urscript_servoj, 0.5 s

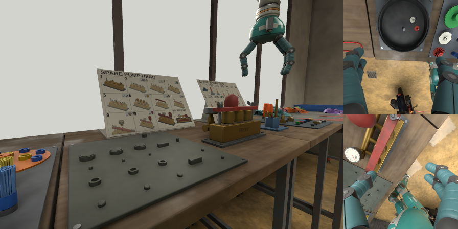R joints 111 120 -60 92 109 -110 149, 385 -550 221, -1 0 -100, -82 -57 1, 90, tips 0 -54 145, 12 53 147, -12 53 147. L joints 64 129 -29 101 -56 90 -80, 400 484 192, 0 0 -100, 0 -100 0, 126, tips 0 75 145, 12 -74 147, -12 -74 147. Torso joints 313. Base. Head -34 6. Camera 163 -52 131, 82 -56 -10, -57 -82 0
servoj([1.9312, 2.0977, -1.0549, 1.5987, 1.8949, -1.9124, 2.5984]) # right
rq_move(74) # right
set_thumb([0.000, -0.054, 0.145]) # right
set_index([0.012, 0.053, 0.147]) # right
set_middle([-0.012, 0.053, 0.147]) # right
servoj([1.1167, 2.2568, -0.5035, 1.7700, -0.9826, 1.5689, -1.4030]) # left
rq_move(0) # left
set_thumb([0.000, 0.075, 0.145]) # left
set_index([0.012, -0.074, 0.147]) # left
set_middle([-0.012, -0.074, 0.147]) # left
set_torso([0.313])
set_base([0.000, 0.000, 0.0000])
set_head([-0.6013, 0.1008])

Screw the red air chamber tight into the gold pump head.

halt
